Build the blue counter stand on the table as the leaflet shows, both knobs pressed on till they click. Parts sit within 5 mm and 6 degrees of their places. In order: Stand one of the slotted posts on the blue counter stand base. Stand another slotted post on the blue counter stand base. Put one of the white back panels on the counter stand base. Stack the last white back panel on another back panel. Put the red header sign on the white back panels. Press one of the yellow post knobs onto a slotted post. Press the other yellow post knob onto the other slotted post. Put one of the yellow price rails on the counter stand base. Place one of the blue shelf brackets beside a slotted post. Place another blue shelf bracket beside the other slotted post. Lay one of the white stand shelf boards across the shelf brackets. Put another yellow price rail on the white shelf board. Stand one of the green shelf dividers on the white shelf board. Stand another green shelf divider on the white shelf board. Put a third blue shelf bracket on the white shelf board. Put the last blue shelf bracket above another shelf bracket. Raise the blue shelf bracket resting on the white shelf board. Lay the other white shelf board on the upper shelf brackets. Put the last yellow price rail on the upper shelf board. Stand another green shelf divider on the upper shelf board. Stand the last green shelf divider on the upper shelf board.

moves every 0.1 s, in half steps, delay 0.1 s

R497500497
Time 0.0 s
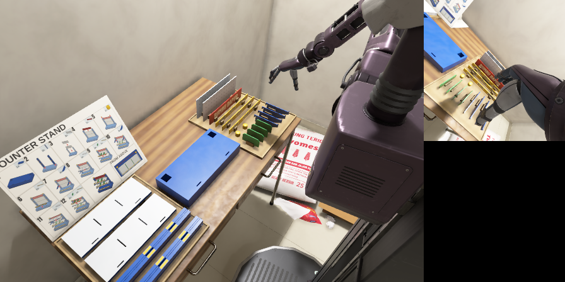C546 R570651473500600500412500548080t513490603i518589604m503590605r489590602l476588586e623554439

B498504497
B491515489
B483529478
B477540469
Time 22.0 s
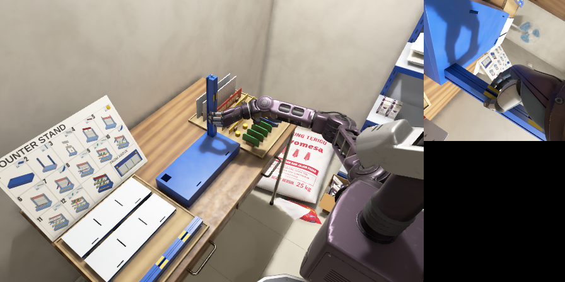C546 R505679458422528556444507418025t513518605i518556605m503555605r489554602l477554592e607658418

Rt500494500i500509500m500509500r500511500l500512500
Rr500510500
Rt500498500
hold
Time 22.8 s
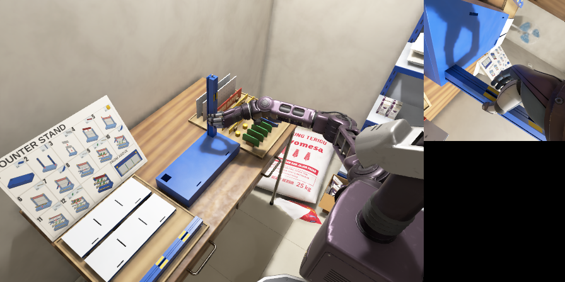C546 R506679458422529556444507418039t512513605i518565605m503565605r489566602l477567592e608657418

R528484473496502498500
R526480468491506496500
R522474466485510495500
R523468464477514496500
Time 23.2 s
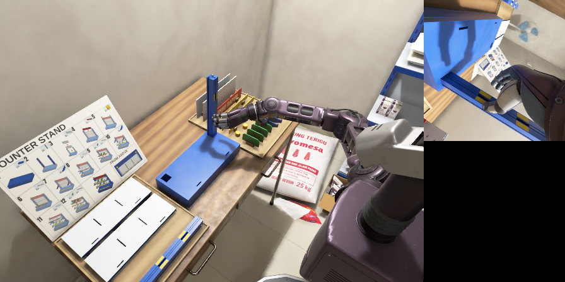C546 R511676453424532557441505419039t512513605i518565605m503565605r489566602l477567592e615654418

R519468467471518496500
R514472473468520494500
R506478481466522493500
R501488487465522495500
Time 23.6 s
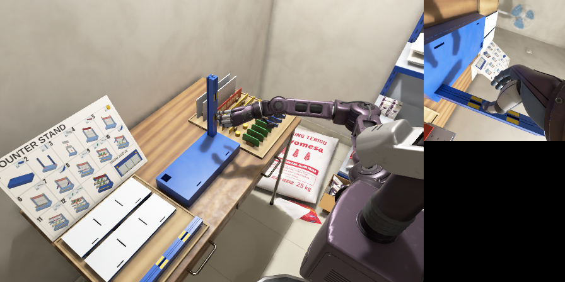C546 R515671447433546558431492428039t512513605i518565605m503565605r489566602l477567592e621644418

R497498488465520495500
R492510483465520495500
R489522471467522496500
R488534457467522496500
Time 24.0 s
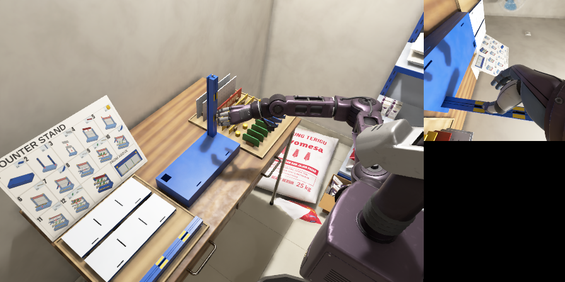C546 R515672445443562554421478442039t512513605i518565605m503565605r489566602l477567592e621640419

R490536449471518496500
R492534450477514496500
R495524463487510501500
hold
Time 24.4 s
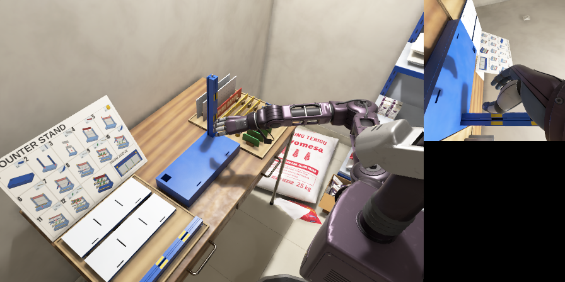C546 R513679435451573548415471457039t512513605i518565605m503565605r489566602l477567592e619643419

R501502494498502499500
hold
hold
hold
hold
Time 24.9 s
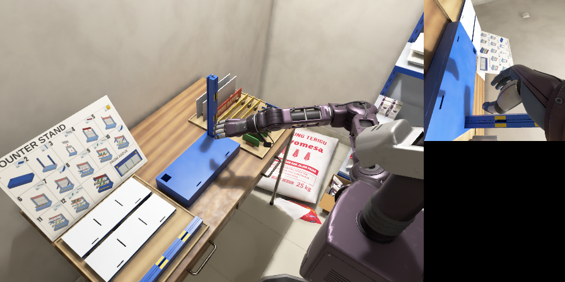C546 R513680434452574548414471459039t512513605i518565605m503565605r489566602l477567592e619644419

R498500499
hold
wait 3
Re503512497
Re502526495
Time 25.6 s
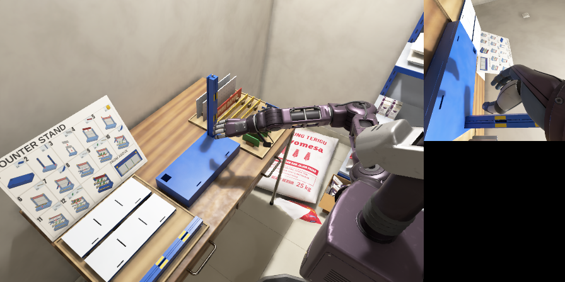C546 R513680434452573548414471459039t512513605i518565605m503565605r489566602l477567592e619644419

Re503532493
Re501534492
Re502538490
Re501542487
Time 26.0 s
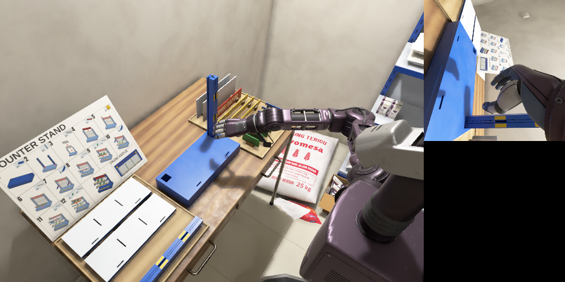C546 R513680434452574548414471458039t512513605i518565605m503565605r489566602l477567592e619650418

Re498544486
Re494548484
Re493552481
Re488558477
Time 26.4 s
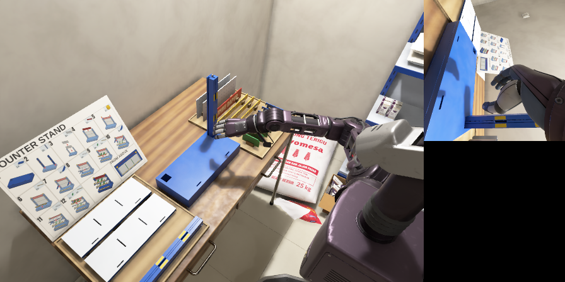C546 R513680434452574548414471458039t512513605i518565605m503565605r489566602l477567592e619659415

Re489546482
hold
hold
hold
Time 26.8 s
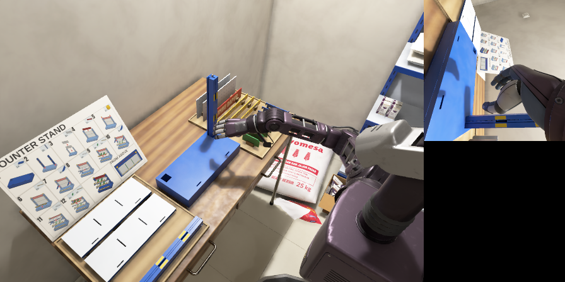C546 R513680434452574548414471458039t512513605i518565605m503565605r489566602l477567592e617668412

R494496475494504499500t500501500i500499500r501499500l500499500
R485492450486508498500
R476490421477514496500
R467488404471518496500
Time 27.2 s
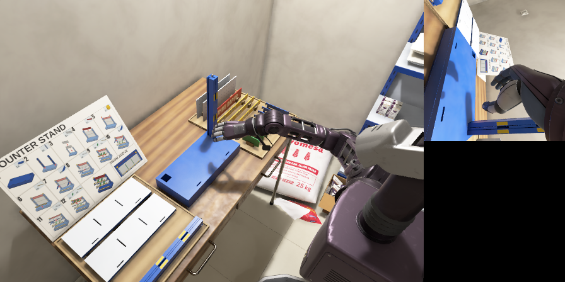C546 R511680428454577545412469464038t513514605i518564605m503565605r490565602l477567592e615670411

R457494395467522496500
R448502396467522496500
R440510399465522495500e398546467
R436518403466522493500e404522479
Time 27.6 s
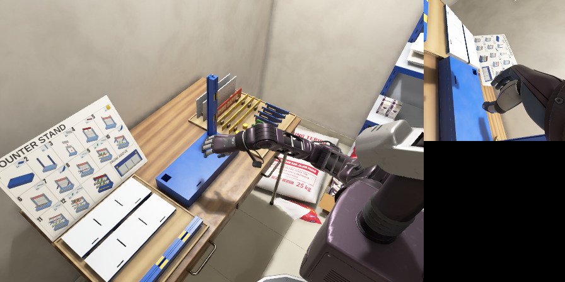C546 R503680407463587532407466485037t513514605i518564605m503565605r490565602l477566592e600680407

R433524406466522493500e412504487
R431528410467522496500e415494488
R432528408467520496500e420492484
R435530407467520496500e421490480
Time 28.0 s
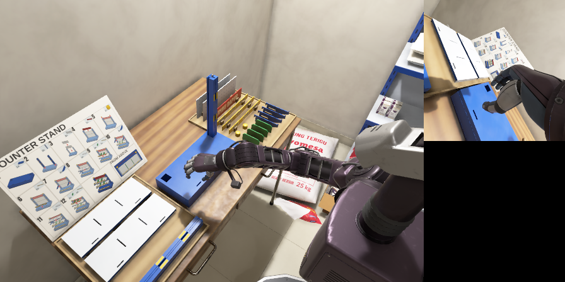C546 R489685388470594516405469508037t513514605i518564605m503565605r490565602l477566592e581683403

R438530404465522495500e420486477
R442528404465522495500e424484474
R447526399465522495500e425482471
R450522396467522496500e428482465
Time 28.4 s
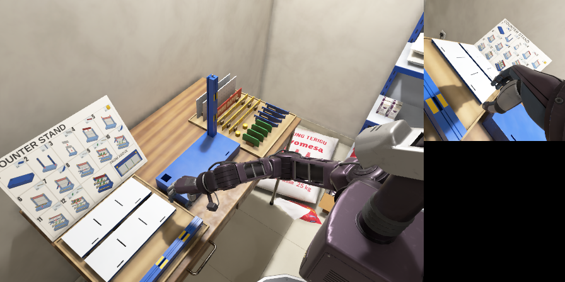C546 R477691368475597497407477528037t513514605i518564605m503565605r490565602l477566592e565680398

R458518393467522496500e430478462
R466514390465522495500e433478459
R474510392467520496500e438472463
R484508399470518498500e445468466
